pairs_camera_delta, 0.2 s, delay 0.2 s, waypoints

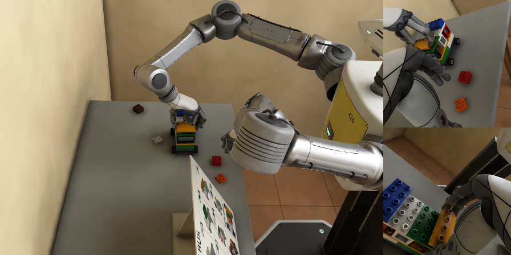R -19 -8 1440, -5 75 65, 100 -1 9, 57, tips 13 14 134, 26 87 135, 7 87 135, -11 47 60. L 154 91 1337, -5 75 66, 70 50 -51, 75, tips 11 -5 133, 25 -96 136, 7 -96 135, -11 -43 71. Base. Camera 1076, 6 -75 -66

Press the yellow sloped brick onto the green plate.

R: position x=+1 y=+3 z=+3 rotation rx=+0.5 ry=-0.2 rz=+0.2 grip=-15 thumb thumb_x=+1 thumb_y=+41 thumb_z=-11 index index_x=-2 index_y=-22 index_z=-4 middle middle_x=-1 middle_y=-21 middle_z=-5 ring ring_x=+0 ring_y=-2 ring_z=+2 | L: position x=+0 y=+1 z=+0 rotation rx=+0.0 ry=+0.1 rz=+0.0 grip=-1 thumb thumb_x=+0 thumb_y=-1 thumb_z=+0 index index_x=+0 index_y=+1 index_z=+0 middle middle_x=+0 middle_y=+0 middle_z=+0 ring ring_x=+0 ring_y=+0 ring_z=+0 | base forward=+0 left=-1 turn_left=+0.0
